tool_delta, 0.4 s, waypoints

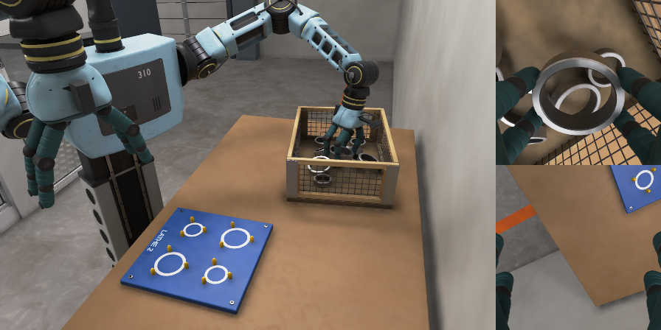R -212 238 400, 0 100 0, 71 0 70, 112, tips 19 -66 131, 19 66 131, -19 66 131, -19 -66 131. L 233 523 909, -18 98 -5, -76 -17 -63, 55, tips 19 35 130, 19 -36 131, -19 -35 131, -19 35 131. Base. Camera 633, -3 52 85, 100 6 0

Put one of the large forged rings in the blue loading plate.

R501501500500500500500t500500500i500500500m500500500r500500500 L440508438514521502485t499477495i500540486m500539487r500462487 B500500500
